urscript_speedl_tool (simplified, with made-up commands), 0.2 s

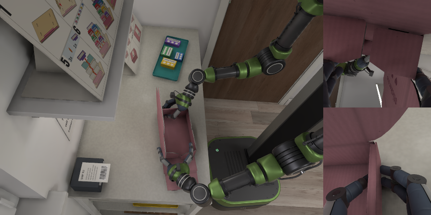R 86 993 622, -66 73 -18, -18 7 98, 5, tips 0 -10 143, 12 12 145, -12 12 145. L 122 952 419, -6 24 97, -99 11 -9, 122, tips 0 70 146, 12 -69 146, -12 -68 147. Base. Camera 1823, 6 83 55, 100 -7 0

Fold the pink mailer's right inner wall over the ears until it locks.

right: speedl(in_tool([0.011, -0.003, -0.010, -0.34, 0.35, 0.01]), a=5)
right: rq_move(255)
right: set_thumb([0.000, -0.007, 0.004])
right: set_index([0.000, 0.000, 0.000])
right: set_middle([0.000, 0.000, 0.000])
left: speedl(in_tool([0.000, 0.000, 0.000, 0.00, 0.00, 0.00]), a=5)
left: rq_move(8)
left: set_thumb([0.000, 0.007, -0.002])
left: set_index([0.000, -0.005, 0.000])
left: set_middle([0.000, 0.000, 0.000])
set_base([0.000, 0.000, 0.00])
